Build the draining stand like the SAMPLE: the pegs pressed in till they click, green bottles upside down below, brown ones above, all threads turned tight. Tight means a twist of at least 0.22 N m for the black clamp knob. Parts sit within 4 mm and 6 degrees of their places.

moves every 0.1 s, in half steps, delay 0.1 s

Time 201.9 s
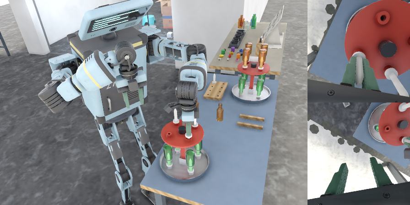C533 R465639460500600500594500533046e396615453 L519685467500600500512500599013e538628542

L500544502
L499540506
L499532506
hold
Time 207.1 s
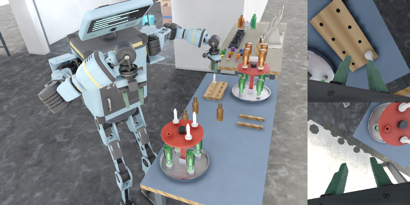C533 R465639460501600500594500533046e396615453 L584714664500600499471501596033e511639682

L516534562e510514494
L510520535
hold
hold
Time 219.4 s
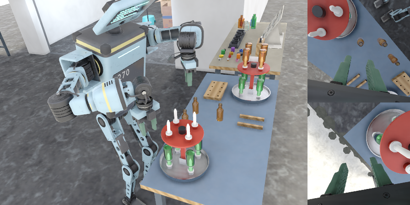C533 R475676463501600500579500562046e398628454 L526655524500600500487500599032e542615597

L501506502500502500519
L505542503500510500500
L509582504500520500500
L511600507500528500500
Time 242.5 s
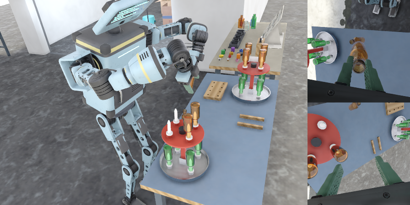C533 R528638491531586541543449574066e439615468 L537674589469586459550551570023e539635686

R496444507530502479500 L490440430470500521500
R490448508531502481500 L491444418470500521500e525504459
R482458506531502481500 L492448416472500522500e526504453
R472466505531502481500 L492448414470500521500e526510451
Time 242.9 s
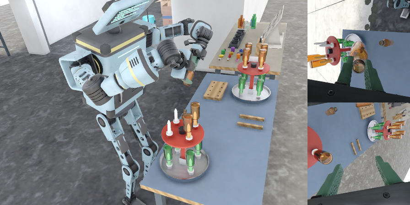C533 R525625493546566560533425557066e430620463 L534660571454566440538575554023e544635678

R461482507531502481500 L491448411470500521500
R457492508531502481500 L492446414470500521500
R459502507531502481500 L494444416470500521500
R466516506531500481500e440558485 L494448416470500521500
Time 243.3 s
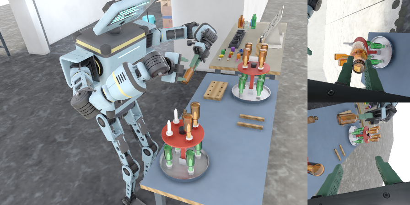C533 R518622494554546571524411539066e420629458 L533649554446546429527589537023e549638669

R476524506531500481500 L494446416470500521500
R485526509531500481500 L495446419470500521500
R498524518531500481500 L500448424472498522500
R509512523527500482500 L504450433473498518500e503526437
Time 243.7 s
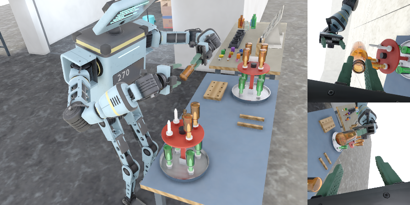C533 R513628496559519578510402517066e409642456 L532638535440520422511598516023e552645654

R514504526524500485500 L507452444475500517500e501520445
R515500524519500490500e519550517 L510462459482500514500e499520452
R511500513512500495500 L508480477490498508500e498514475
hold
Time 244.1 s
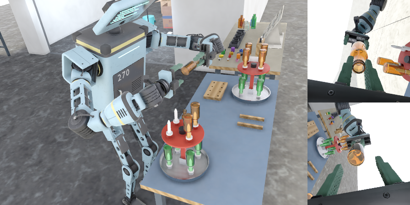C533 R516628501561501580501400500066e410654459 L533629524439501420500600501023e552650641

L500500500500500500500
hold
hold
R525504525500498500500
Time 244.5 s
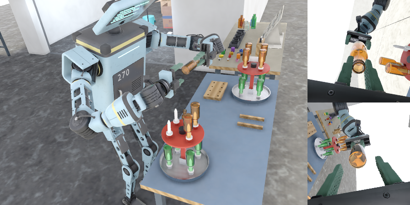C533 R516628501561500580500400500066e411656459 L534628524440500420500600500023e552650640

R546506548
R548504555 L501500502
R538500548
R520500529
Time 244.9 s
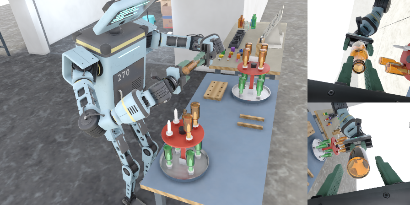C533 R525629510560500580500400500066e419656462 L534628524440500420500600500023e552650640

hold
hold
R500500498500500500460
R502500500500500500460
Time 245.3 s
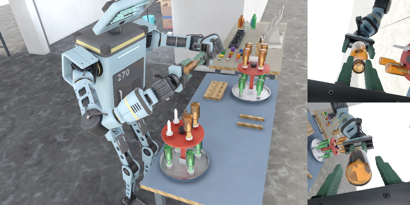C533 R526629513560500580500400500066e422656463 L533628524440500420500600500023e552650640

R500500500500500500460
R498500500500500500460
R498500500500500500490
R500500500500500500490
R500500500500500500490 L502500500498500500521
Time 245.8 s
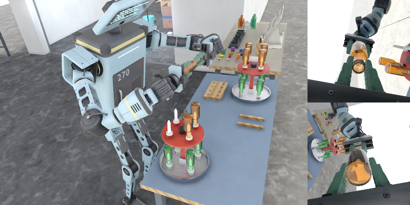C533 R526629513560500580500400500041e422656463 L533628524440500420500600500023e552650640

hold
hold
L498500500
R499500498 L501500504502500500506
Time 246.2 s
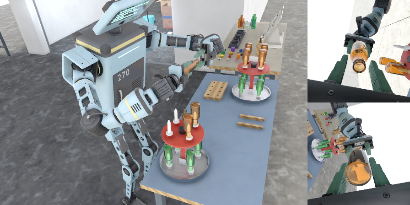C533 R526629513560500580500400500041e422656463 L534628524440500420500600500044e552650640

R488500483495500503500 L515502524504500499500
R475502467490500506500e473474483 L525502547506500493500
R474504465481500512500 L513504563514500483500
R475510469472500520500 L494508566524500477500
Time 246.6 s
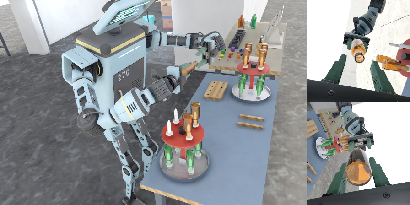C533 R522630507560509580505400508041e417651460 L537629533440509420506600506050e553647648

R478510474470500521500 L467508566527502474500
R478516472468500521500 L447512563528502472500
R476518472468500523500 L441520556528502472500
R476518472470500523500 L447534549529502474500
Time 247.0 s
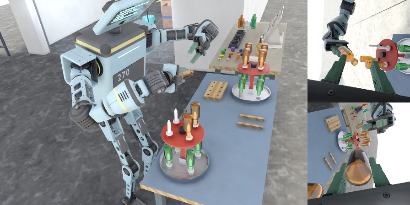C533 R518633502556534575519406528041e415643457 L529631545444533424524594524050e552638658

R478520472470500521500 L462556536529504474500e496468517
R476520472468500521500 L480576524529504474500e499478504
R476520472468500523500 L490590516529504474500e502490492
R474520471470498523500 L495600511529504474500e506498483
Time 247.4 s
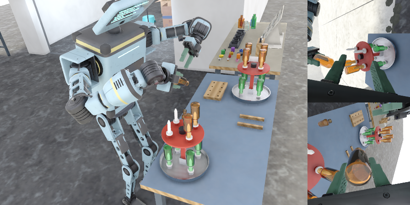C533 R512637495548560564534420549041e414633457 L522645553451559436542580542050e551631663

R474520473470498521500 L498600510527504474500e508500477
R476520472470500521500 L498600510527504474500e507502471
R474514471468500521500 L497598512529504474500
R474516471468500521500 L497598512529504474500
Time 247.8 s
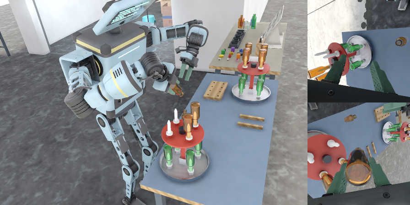C533 R507641489536580548546440566041e415626457 L521667555463580452557560556050e552631658

R472520471470500523500 L499600512529504474500
R474516471470498521500 L499596512528504476500
R474516471470498521500 L499598512530504477500e506508442
R474516471470500523500 L499594512528504476500
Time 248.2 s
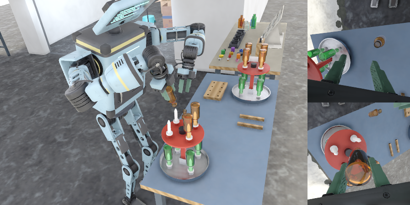C533 R501645483521594528553466578041e417620458 L521689558478594472568535564050e554634648

R479518474470500521500e514472510 L500590510528504476500
R484520482472498520500 L500584510528504478500
R489520487477498517500 L500572508523504481500
R494518492482500514500 L500558508518502486500
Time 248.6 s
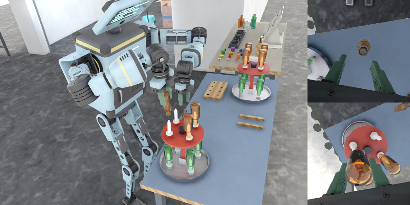C533 R496650478505600507556492583041e420615460 L521708560495600494574508566050e554637634

R497510497490500508500 L501530504510502492500
L500510502
hold
hold
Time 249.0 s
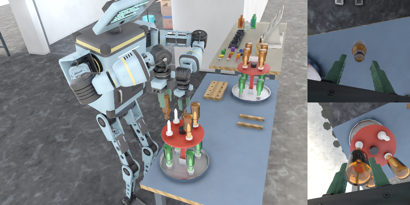C533 R495651477500600500556500583041e423614461 L521714561500600500575500566050e553640628

R504516501
R508534502
R506548501
R502552500 L500504500
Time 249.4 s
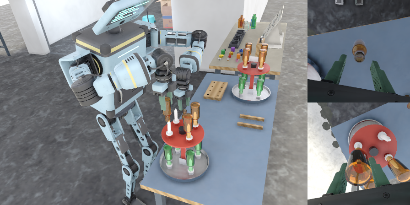C533 R496657477500600500556500583041e423616461 L521714561500600500575500566050e553640628

R500566500 L502524500
R500574498 L503546503
R500552498 L501548502
R500522500 L500536500
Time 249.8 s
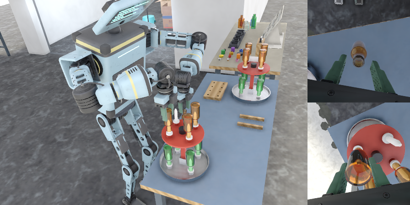C533 R496671477500600500556500583041e422623459 L522721561500600500575500566050e553643628

R500506502 L500520500
hold
hold
R502504499500500498518 L500500500500500500460
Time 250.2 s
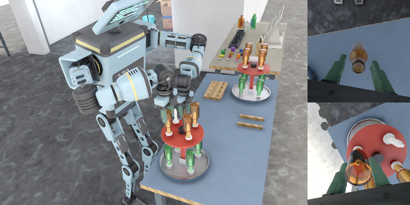C533 R496672477500600500556500583041e422625459 L522725561500600500575500566050e552646627

L500500500500500500460
L502498500500500500460
L502498500500500500472
L500498500
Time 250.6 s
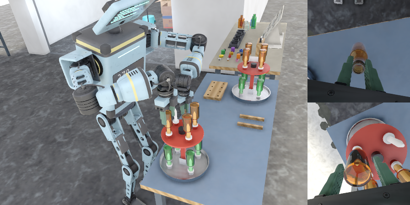C533 R497673477500600500556500583059e422625459 L522725561500600500575500566023e552646627

hold
R500494500 L500494498
R500470500e501478502 L500468500
R500448500 L498438500498498500500
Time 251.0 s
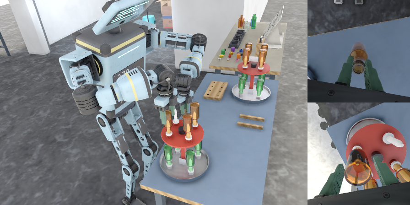C533 R496671477500600500556500583059e422625459 L522724561499600500575500566023e552646627

R500460502 L496424493488498507500
R498488501 L489428485479498518500e508470541
R500500500 L485434476474496522500
L479436468472496522500
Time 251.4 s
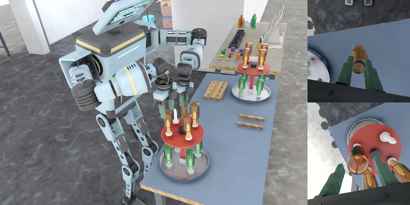C533 R496665477500600500556500583059e422621460 L520708559491599489574514566023e554639633

L475440461470496521500
L470444456470496523500
L468444453471496526500
R498494500500500500507 L470444454472496524500
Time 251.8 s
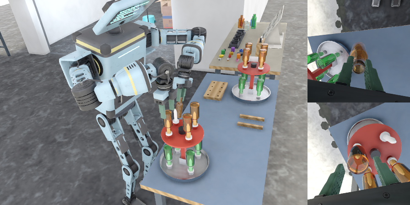C533 R496665477500600500556500583059e422621459 L514695550475591467567541562023e554639639

R485464503 L472442454472496524500
R466436504 L474442455471498526500
R442446509505502497500 L480438454469498525500e499510506
R427476511512502493500 L486440455472496524500
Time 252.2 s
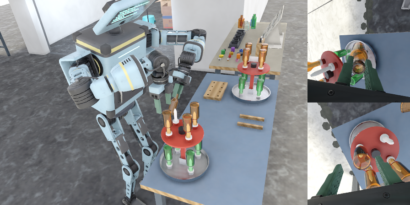C533 R491656478501600501556499583066e420618459 L508682540460576448555565552023e554641641

R444482509520500486500 L491438453472496524500
R471472507525500481500 L495436453471498526500
R490460506529500480500e452502494 L501436455473498526500
R499448506529500480500 L503434455473498526500
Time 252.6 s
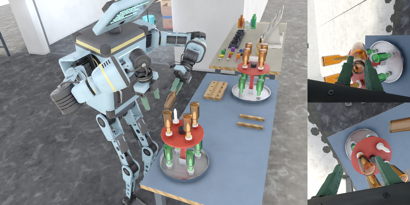C533 R481650480512598516555480581066e404620456 L506668529449554433540584537023e553645641

R503442503529502480500 L500434457471498526500
R506442501530502479500 L500434457471498526500
R506444501530502479500 L502436457471498526500
R510446502530500479500 L502434457471498526500
